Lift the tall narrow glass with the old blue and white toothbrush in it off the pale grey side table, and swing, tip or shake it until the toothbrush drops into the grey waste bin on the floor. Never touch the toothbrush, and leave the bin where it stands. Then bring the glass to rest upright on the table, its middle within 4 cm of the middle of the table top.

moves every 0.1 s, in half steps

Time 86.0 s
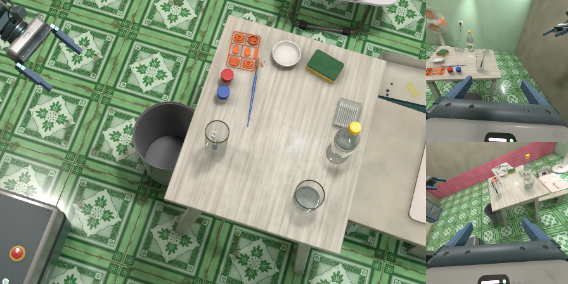C571 R474833269521555581589524461110e383769251 L418841417577538449448491415110e317755469

R498496499 L498496499
R498498499 L498498499
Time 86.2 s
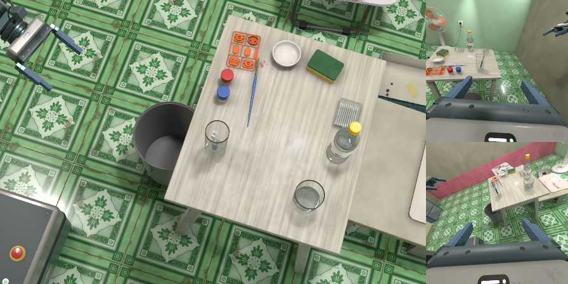C571 R474833269521555581589524461110e383769251 L418841417577538449448491415110e317755469

R498504499e503506499 L498504499e500508500
R496514500e500516500 L498514499e500518500
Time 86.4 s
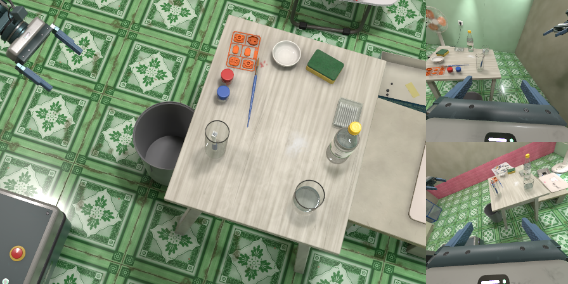C571 R474833269521555581589524461110e383768251 L418841417577538449448491415110e317756469

R496524500e500528500 L498524499e500528500
R497532501e500534500 L498532499e500536500
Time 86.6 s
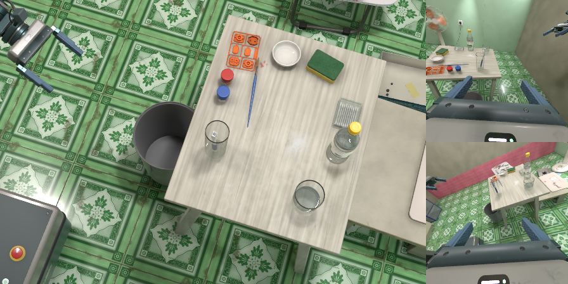C571 R474836269521555581589524461110e383771251 L418844417577538449448491415110e317758469

R498540499e503540499 L498540499e500544500
R498550499e505542499 L498550499e499554497
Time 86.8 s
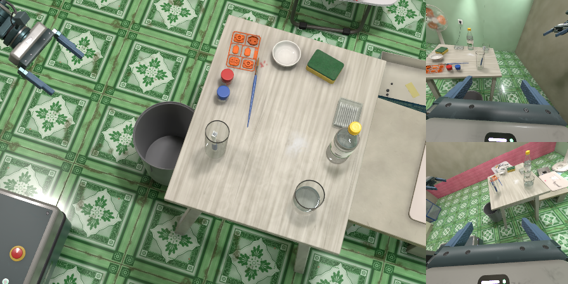C571 R474840269521555581589524461110e383774251 L418848417577538449448491415110e317761469

R498558499e509540496 L498558499e500562493
R498560499e512540496 L498560499e498564492
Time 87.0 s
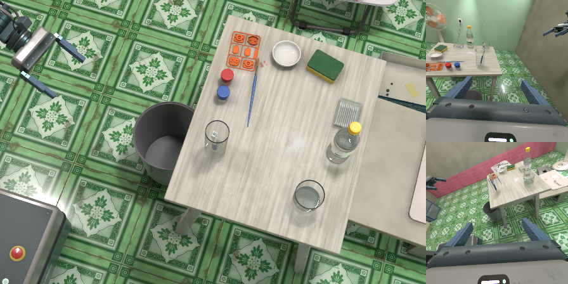C571 R474845269521555581589524461110e383778251 L418853417577538448448491415110e317766469

R498558499e509542496 L498558499e499562495
R497552498e504550498 L496554500e499556497
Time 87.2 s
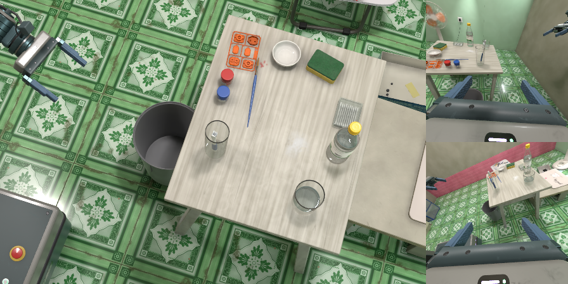C571 R474850269521555581589524461110e384781250 L418858417577538448448491415110e317771468

R497550498e500552500 L496550500e500554500
R497550498e500552500 L496550500e500552500
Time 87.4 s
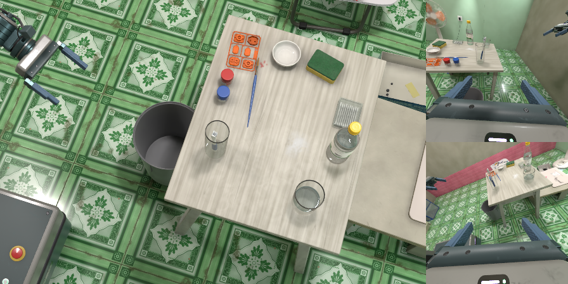C571 R474855269521555581589524461110e384786250 L418863417577538449448491415110e317776468

R497550501e503550499 L498550499e500554500
R497548501e500552500 L498550499e502554501
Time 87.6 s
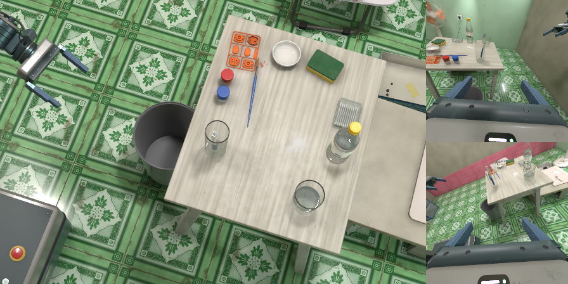C571 R474859269521555581589524461110e384791250 L418867417577538448448491415110e317781468

R498550499e503550499 L498550499e501554498
R498550499e500552500 L498548499e502552501
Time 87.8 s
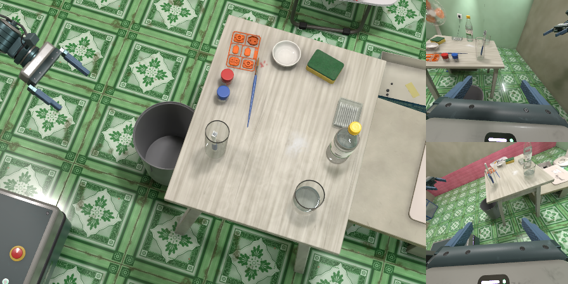C571 R474864269521555581589524461110e384795250 L418872417577538448448491415110e317785468

R497552498e503552499 L498550499e500554500
R498548499e500554500 L498550499e502554501
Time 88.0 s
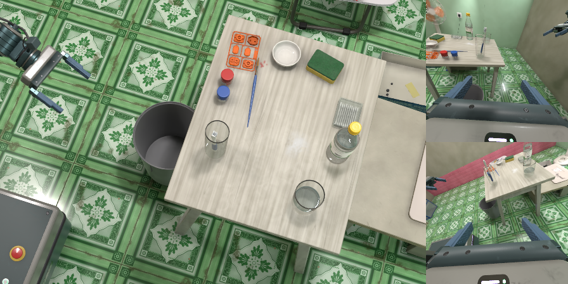C571 R474868269521555581589524461110e384800250 L418876417577538448448491415110e317790468

R497552501e503552499 L498552499e501556498
R497550501e500552500 L498550499e500554500
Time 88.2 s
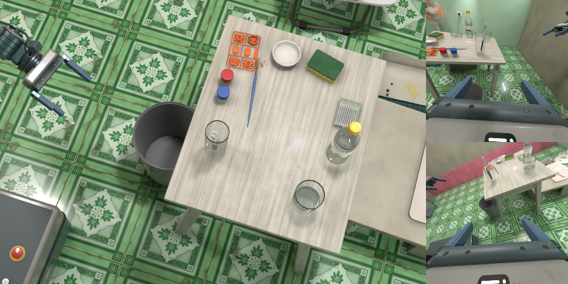C571 R474873269521555581589524461110e384804250 L418881417577538448448491415110e317794468

R497550501e500552500 L498550499e500552500
R498550499e501550498 L498550499e501554498
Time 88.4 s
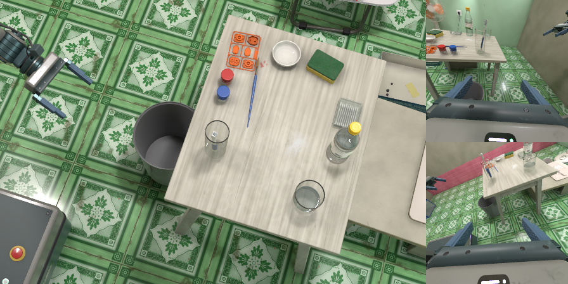C571 R474876269521555581589524461110e384809250 L418884417577538449448491415110e317799468

R497550498e501552498 L498550499e502554501
R498552499e503550499 L498552499e500556500
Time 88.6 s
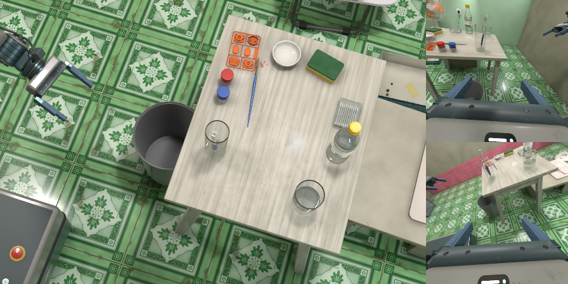C571 R474882269521555581589524461110e384813250 L418890417577538448448491415110e317803468

R498552499e503552499 L498552499e500556500
R498554499e503552499 L498554499e501556498
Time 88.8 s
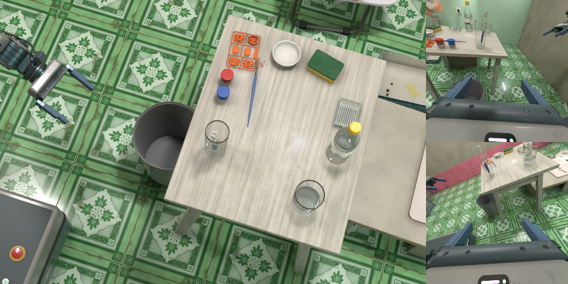C571 R474887269521555581589524461110e384818250 L418895417577538448448491415110e317808468

R498552499e500554500 L498552499e500556500
R498550499e500556500 L498552499e502554501
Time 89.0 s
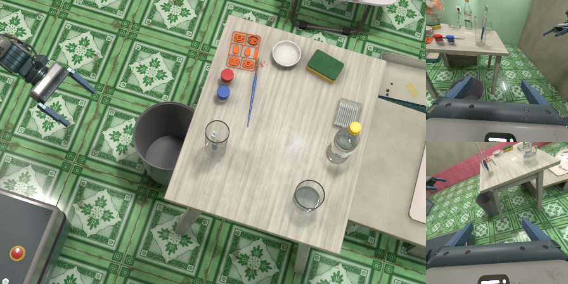C571 R474891269521555581589524461110e384823250 L418900417577538449448491415110e317813468

R498552499e500554500 L498552499e500556500
R497554501e501554498 L499554502e500556500
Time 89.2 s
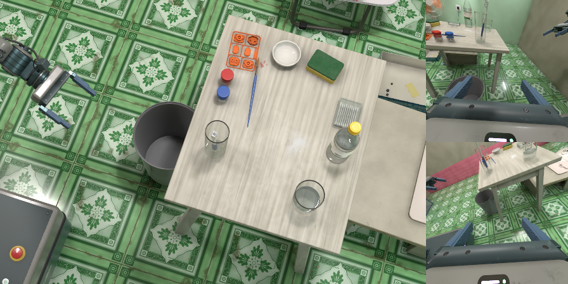C571 R474896269521555581589524461110e384828250 L418904417577538448448491415110e317818468

R497554501e500554500 L499552502e501556498
R497550501e500554500 L498550499e502554501
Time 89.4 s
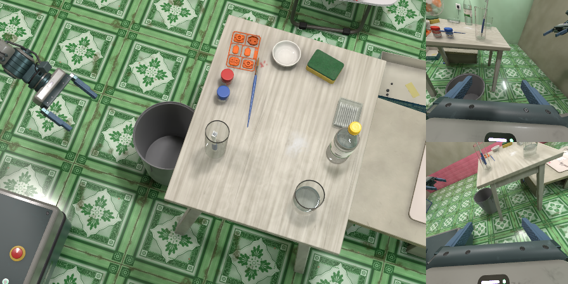C571 R474901269521555581589524461110e384832250 L418909417577538449448491415110e317822468

R498550499e503552499 L498552499e501556498
R498550499e501552498 L498552499e500556500
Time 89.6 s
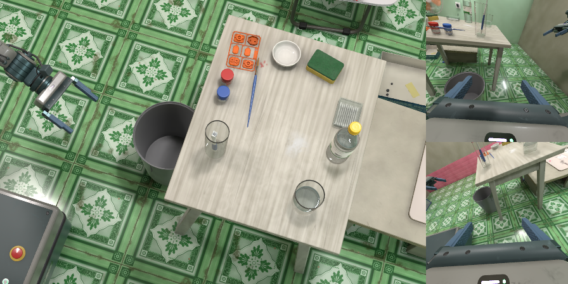C571 R474905269521555581589524461110e384837250 L418914417577538448448491415110e317827468

R498550499e500554500 L498550499e500554500
R498546499e497558501 L498544499e502550504
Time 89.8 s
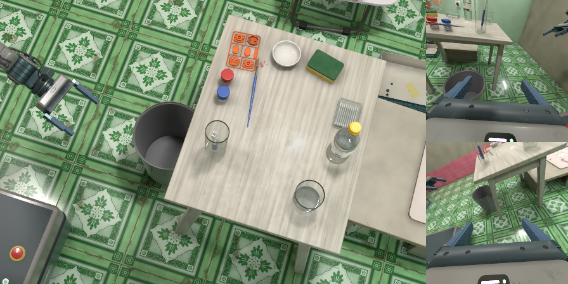C571 R474910269521555581589524461110e384842250 L418918417577538449448491415110e317832468

R498540499e491564504 L498538499e504542509
R496530500e492552502 L498530499e505534508
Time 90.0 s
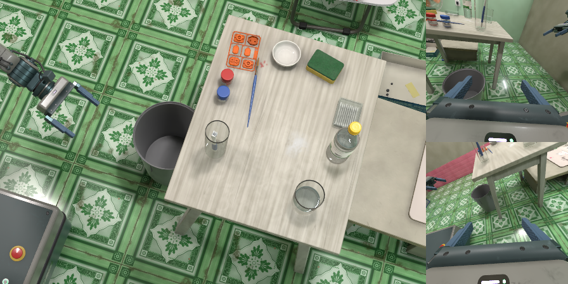C571 R474914269521555581589524461110e384847251 L418922417577538449448491415110e317835469

R498520499e495534501 L500520500e502524504
R498508499
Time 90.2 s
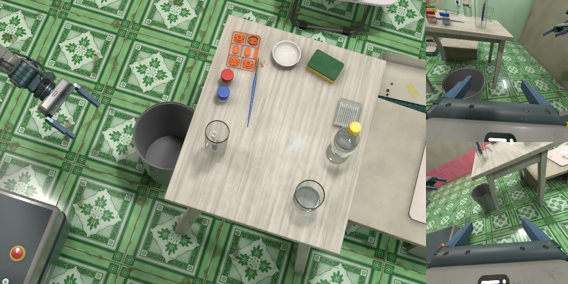C571 R474915269520555581589524461110e383851251 L418923417577538449448491415110e317838470

hold
hold
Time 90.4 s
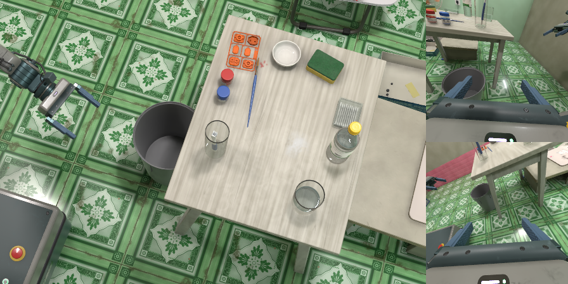C571 R474916269521555581589524461110e383852251 L418924417577538448448491415110e317838470

L508494495503502499500
L520488491507504500500
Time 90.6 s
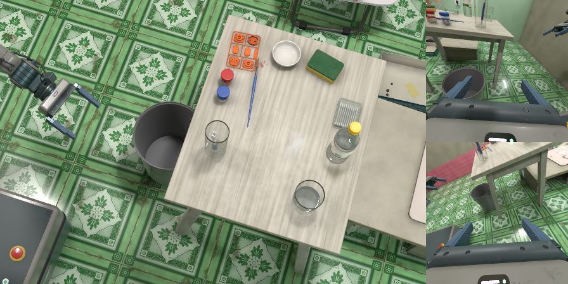C571 R474916269521555581589524461110e383851251 L419923417577538448447492415110e317838470

L544480482512508500500
L561472476516510500500
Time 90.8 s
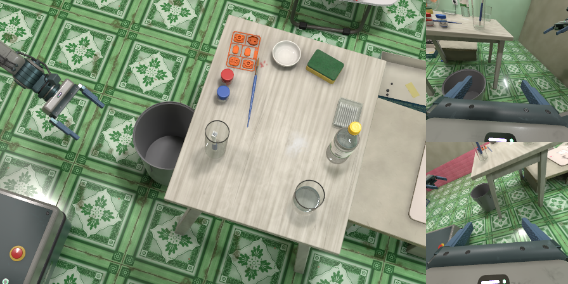C571 R474916269521555581589524461110e383851251 L421922416576540448446494416110e319838471

L581464469519508500500
L596456464521504496500
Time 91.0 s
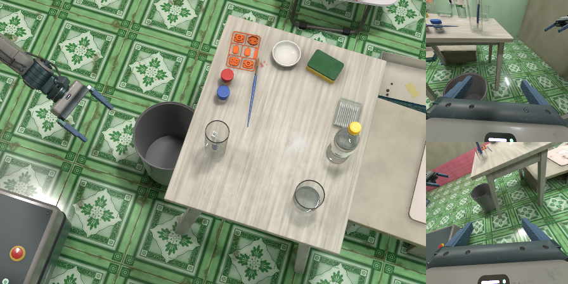C571 R474916269521555581589524461110e383851251 L428920413574542448443498418110e324838472

L604452462519496495500
L609448462517490494500
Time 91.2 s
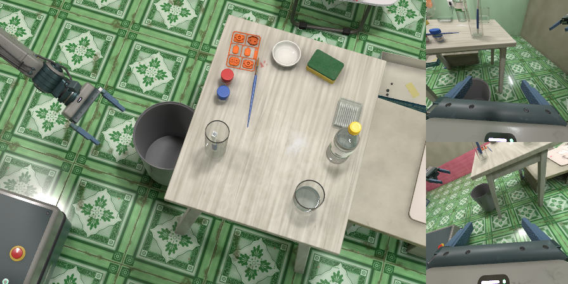C571 R474916269521555581589524461110e383851251 L439915409575545452444505417110e329841471

L610446463514482492500
L609446465510476492500
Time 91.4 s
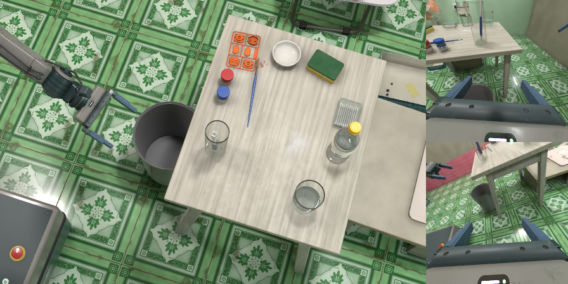C571 R474916269521555581589524461110e383852251 L448911406579545458448510415110e333845469

L611446466505470491500
L609444465500464493500
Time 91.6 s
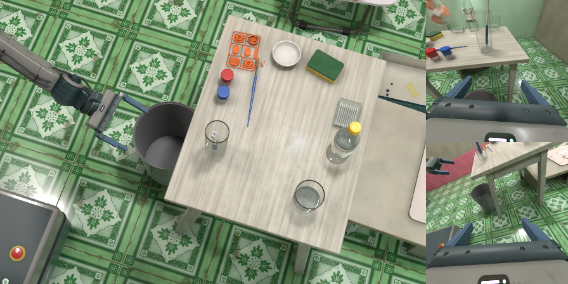C571 R474916269521555581589524461110e383852251 L458907403583544465457512411110e336852464

L611444466495462492500
L608446467491458495500
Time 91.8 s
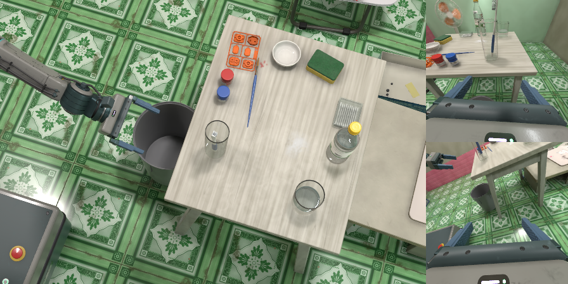C571 R474916269521555581589524461110e383852251 L468902400587541474467511406110e339859457

L608446467489458496500
L606448467488456497500
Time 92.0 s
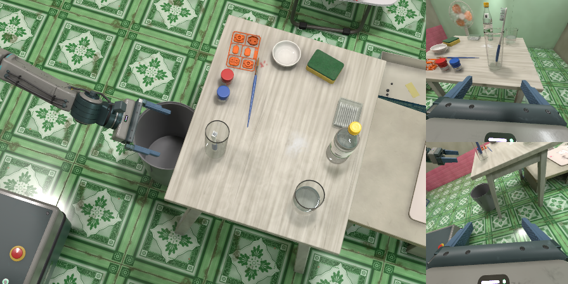C571 R474916269521555581589524461110e383852251 L477898397590540484480508402110e344867448

L597450470488460500500
L584456473487464502500
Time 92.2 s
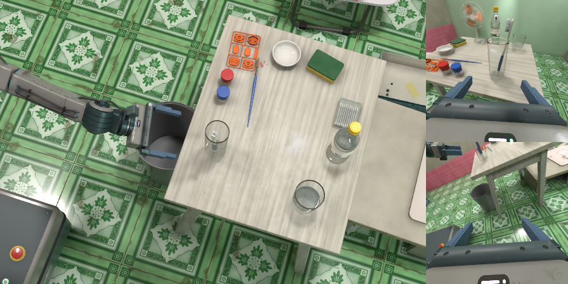C571 R474916269521555581589524461110e383852251 L484895396592539492489505401110e351873438

L563466480489472503500
L544476484492480502500
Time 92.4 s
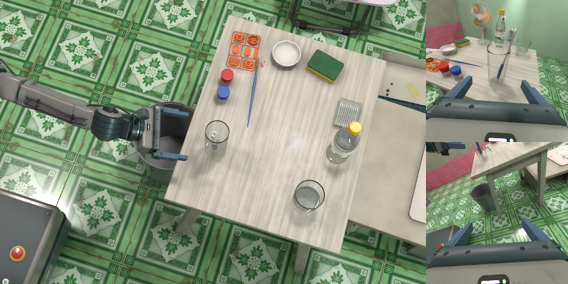C571 R474916269521555581589524461110e383852251 L490892393592540499498502400110e357877430

L523486493
hold
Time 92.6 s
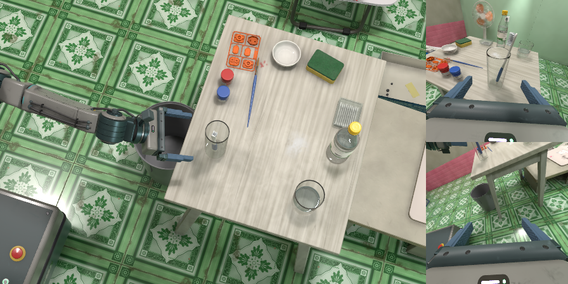C571 R474916269521555581589524461110e383852251 L493890392591541502503500400110e360878426

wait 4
L498496499
hold
hold
L506500501
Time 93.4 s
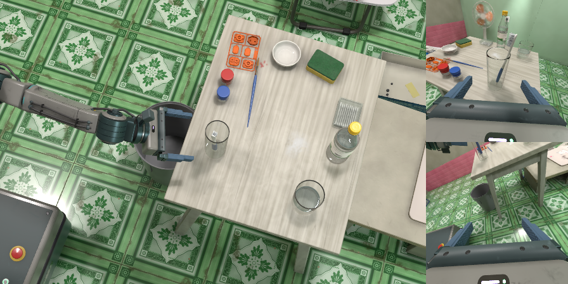C571 R474916269521555581589524461110e383852251 L493890392591541502503500400110e360878426

L516508500
L534520502
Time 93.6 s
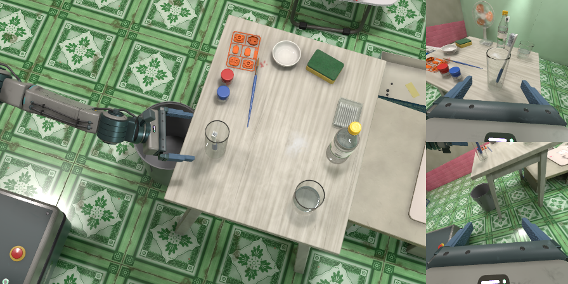C571 R474916269521555581589524461110e383852251 L494891393591541502503500400110e361878426

L548530501
L564538501
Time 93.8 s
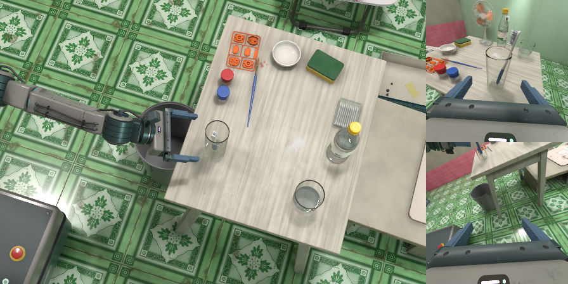C571 R474916269521555581589524461110e383852251 L498893393591541502503500400110e363879424

L571542503
L566536502
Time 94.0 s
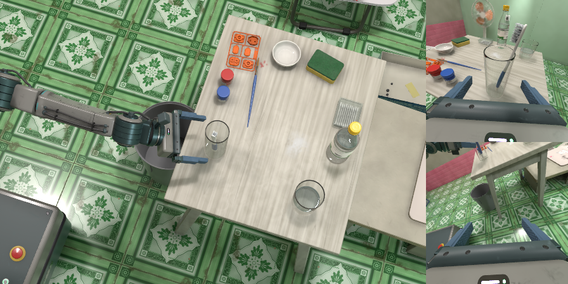C571 R474916269521555581589524461110e383852251 L502896393591541502503500400110e368879421

L553528501500500500460
L537518501500498500460
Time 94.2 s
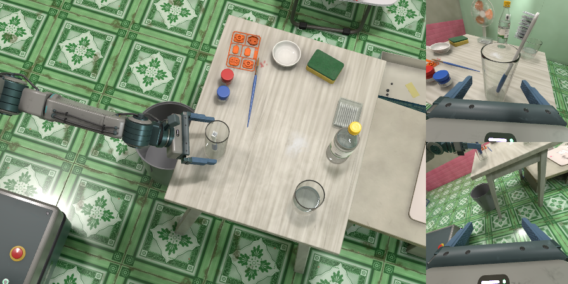C571 R474916269521555581589524461110e383852251 L509900393591541502503500400110e372879418

L523512500500498500460
L512506500
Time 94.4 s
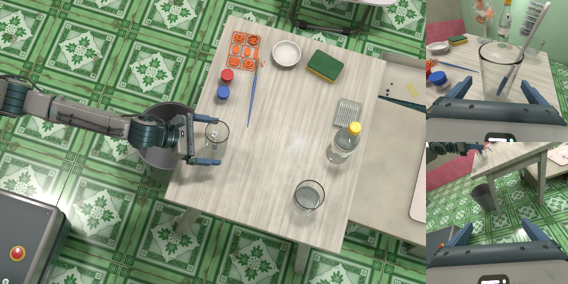C571 R474916269521555581589524461110e383852251 L512902393591541503503500400110e375879417

L504500500500500500460
L500496500500500500462
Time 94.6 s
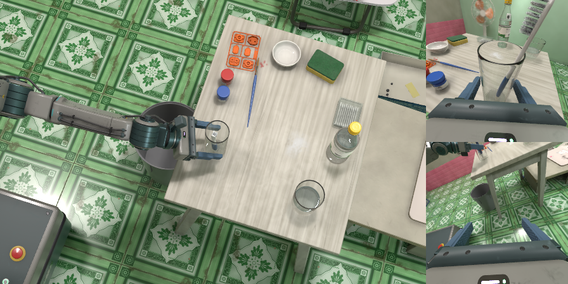C571 R474916269521555581589524461110e383852251 L513902393591541503503500400074e375879416

L498496499
hold
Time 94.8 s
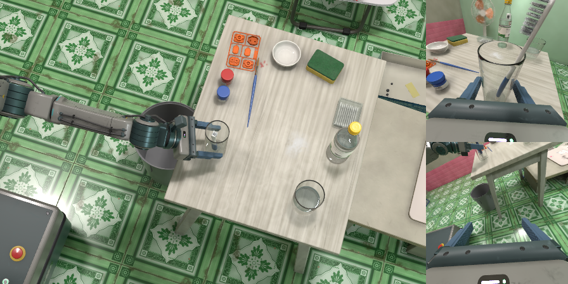C571 R474916269521555581589524461110e383852251 L513902393591541503503500400064e375878416

hold
hold
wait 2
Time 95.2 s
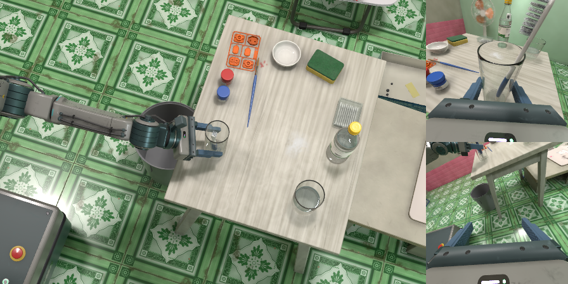C571 R474916269521555581589524461110e383852251 L513902393591541503503500400062e375879416

L498478499
L496456502
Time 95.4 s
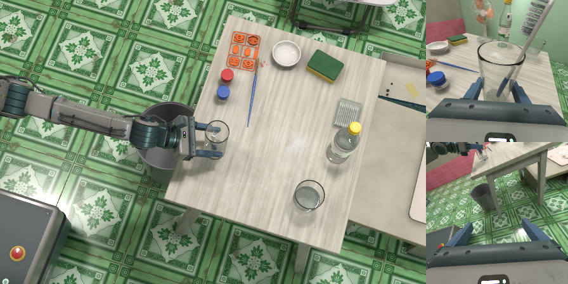C571 R474916269521555581589524461110e383852251 L513901393591541503503500400062e375879416

L491418515500496496500
L480394537503492495500
